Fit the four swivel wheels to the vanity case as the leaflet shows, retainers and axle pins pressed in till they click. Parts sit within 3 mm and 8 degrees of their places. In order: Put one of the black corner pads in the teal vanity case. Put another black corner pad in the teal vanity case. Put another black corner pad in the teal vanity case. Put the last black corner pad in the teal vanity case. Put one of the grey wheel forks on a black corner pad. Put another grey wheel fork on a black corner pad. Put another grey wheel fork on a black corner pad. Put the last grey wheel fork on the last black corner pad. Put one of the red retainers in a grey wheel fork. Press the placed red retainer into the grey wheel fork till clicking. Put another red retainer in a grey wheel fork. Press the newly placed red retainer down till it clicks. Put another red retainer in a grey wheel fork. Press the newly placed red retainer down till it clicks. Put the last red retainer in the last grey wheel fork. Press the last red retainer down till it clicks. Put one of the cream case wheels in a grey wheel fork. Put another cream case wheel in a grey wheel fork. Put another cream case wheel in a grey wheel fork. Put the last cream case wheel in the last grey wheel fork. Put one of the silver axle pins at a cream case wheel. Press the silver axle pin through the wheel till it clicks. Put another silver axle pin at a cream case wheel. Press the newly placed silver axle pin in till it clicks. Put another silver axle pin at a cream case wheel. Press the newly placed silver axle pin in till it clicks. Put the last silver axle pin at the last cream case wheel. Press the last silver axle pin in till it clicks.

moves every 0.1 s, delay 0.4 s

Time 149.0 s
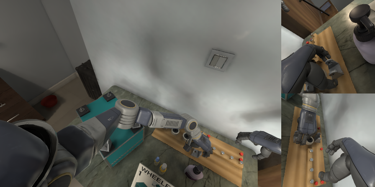C547 R620646296501600500453500588057t515511625i523582626m506583625r490540566l479539560e624582199 L580683305500600500409500542059t515491625i524417625m506417625r490460566l478461559e486603313

Lt500496500i500505500m500505500
Lt500496500i500505500m500505500
Lt500495500i500505500m500505500
Lt500500499i500506500m500505500
Lt500495499i500502499m500502499
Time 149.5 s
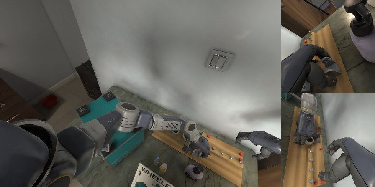C547 R620646296501600500453500588057t515511625i523582626m506583625r490540566l479539560e624582199 L580686305500600500409500542046t515486625i524424625m506424625r490460566l478461559e486604311

Lt501484497i499506498m500505498r500500498l501499498
Lt502473494i498509497m499508496r500500497
Lt502473493i498512497m499511496l501499497
Lt502474494i499513497m499513496r500500497
Lr500500497l500500498
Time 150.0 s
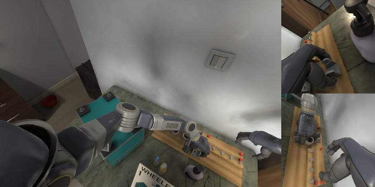C547 R620646296501600500453500588057t515511625i523582626m506583625r490540566l479539560e624582199 L580686305500600500409500542038t515484624i524431626m506431625r490460566l478461559e486604311

L499497499l500500498
L499489499m500512496r500500497l500500498e501491506
L497479501
L487471507500499500500i498513497r500499497l500499498
L474468513500498500500
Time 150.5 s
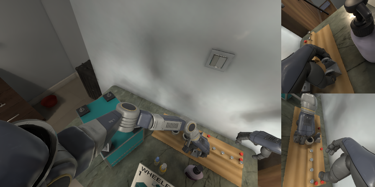C547 R620646296501600500453500588057t515511625i523582626m506583625r490540566l479539560e624582199 L580686305500600500409500542035t515481624i524430625m506430625r490459562l479460556e486604311

L462469520500497500500
L455472524500496500500r500499498l500499498e453485520
L452474526500496500500e451485516
L451474526500496501500e451487510
L451474526500496501500e452488505
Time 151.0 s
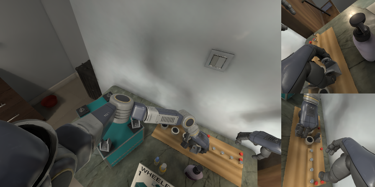C547 R620646296501600500453500588057t515511625i523582626m506583625r490540566l479539560e624583199 L574675308500600500408500540035t515481624i524430625m506430625r490459558l478459553e478598319

L452474526499496500500e453487502
L452474526499496500500e455487498
L452474526500496501500e457489494
L452474526500496501500e460488492
L451475525500496500500e461487490
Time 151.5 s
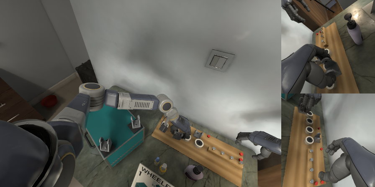C547 R620646296501600500453500588057t515511625i523582626m506583625r490540566l479539560e624583199 L550661322500600501406500533035t515480624i524430625m506430625r490458556l478458551e451591326

L450477524500496500500e461488486
L448478521500496500500e463490483
L446480518500496500500e464490480
L445483515500496501500e465491477
L443485512500496501500e467493474
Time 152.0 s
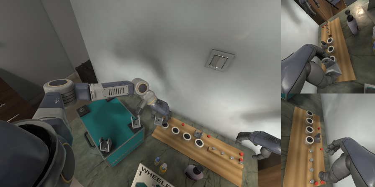C547 R621646296501600500453500588057t515511625i523582626m506583625r490540566l479539560e624583199 L524647336500600501403500526035t515480624i524430625m506430625r490458556l478458551e426584322

L442487509500496500500e470496472
L441490506499496500500e471497469
L441492503500496500500e474497468
L441494502500496501500e477497468
L440494500500496501500e481496470
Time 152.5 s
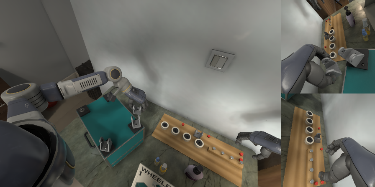C547 R621646296501600500453500588057t515511625i523582626m506583625r490540566l479539560e624583199 L494637345500600501402500518035t515480624i524430625m506430625r490458556l478458551e406579309

L440494500500496501500e484495472
L441494500500496500500e486494473
L440495500499496500500e489495476
L441495500499496500500e492496480
L444495500500496501500e494495485
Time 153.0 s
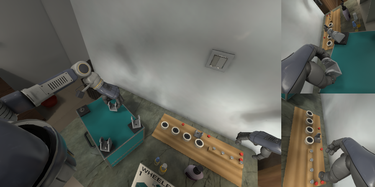C547 R621646296501600500453500588057t515511625i523582626m506583625r490540566l479539560e625583199 L466633347500600501401500511035t515480624i524430625m506430625r490458556l478458551e392578291

L449495500500497501500e495494487
L461496499500498500500e497495492
L474497499500498500500
L486498500
hold
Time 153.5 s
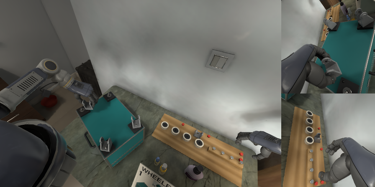C547 R621646296501600500453500588057t515511625i523582626m506583625r490540566l479539560e625583199 L431630348500600501400500503035t515480624i524430625m506430625r490458556l478458551e386575278

hold
hold
hold
hold
L501500498
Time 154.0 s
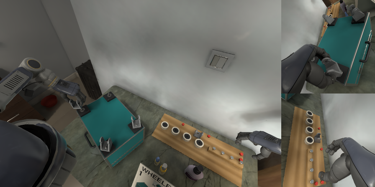C547 R621646296501600500453500588057t515511625i523582626m506583625r490540566l479539560e625583199 L418629348501600501400501500035t515481624i524430625m506430625r490458556l478458551e386574275

hold
hold
hold
L500501499
L500503499
L501504498
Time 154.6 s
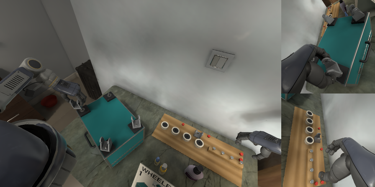C547 R621646296501600500453500588057t515511625i523582626m506583625r490540566l479539560e625583199 L418629347500600501400500500035t515481624i524430625m506430625r490458556l478458551e386574275

L501505498
L500505498
L500505498
L500505498500500499500
L500505498
L500505498
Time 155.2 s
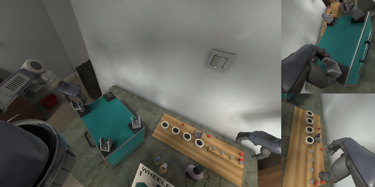C547 R621646296501600500453500588057t515511625i523582626m506583625r490540566l479539560e625583199 L418631347500600501400500500035t515481624i524430625m506430625r490458556l478458551e386575275

L500505498499499500500
L500505499
L500505499500500500500
L500505499
L500505499
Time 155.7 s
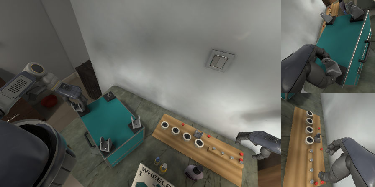C547 R621646296501600500453500588057t515511625i523582626m506583625r490540566l479539560e625583199 L419634347501600501400501500035t515481624i524430625m506430625r490458556l478458551e386577275

L500505499
L500505499
L500505499
L500504499
L500502499
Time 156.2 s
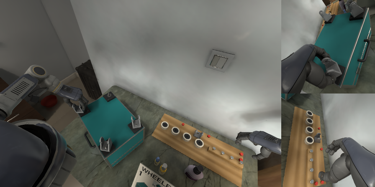C547 R621646296501600500453500588057t515511625i523582626m506583625r490540566l479539560e625583199 L419637347501600500400501499035t515481624i524430625m506430625r490458556l478458551e387579275

hold
hold
Lt502482496i499509498m499509497r500499500
Lt501495499i500503499m500503499
Lt500501500i500499500m500499500r500501500
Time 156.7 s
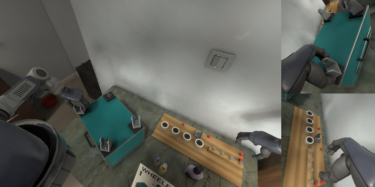C547 R621646296501600500453500588057t515511625i523582626m506583625r490540566l479539560e625583199 L419640347501600500400501499035t515481624i524430625m506430625r490458556l478458551e387581275

Lt500502500i500498500m500498500r500501500
Lt500503500i500496500m500496500
Lt500504500i500495500m500495500
Lt500511500i500487500m500487500r500501504l500501501
Lt500512500i500484500m500484500l501502505
Li500488500r500501507l500502504
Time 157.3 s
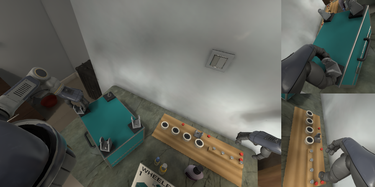C547 R621646296501600500453500588057t515511625i523582626m506583625r490540566l479539560e625583199 L419640347501600500400501499039t515483624i524429625m506429625r490458556l478458551e387581275

Lm500494500l501501506
Lr500500504l500501504
Ll501501504
Lr500500502l500500502
hold
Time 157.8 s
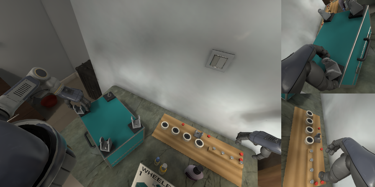C547 R621646296501600500453500588057t515511625i523582626m506583625r490540566l479539560e625583199 L419640347501600500400501499070t515496624i524411626m506411625r491460562l478460555e387581275

L500498499
L500489499e498491500
L501477499e496485498
L504464498501500500500e496484499
L512456497501501500500e496481498
L528458496503503499500e497482499
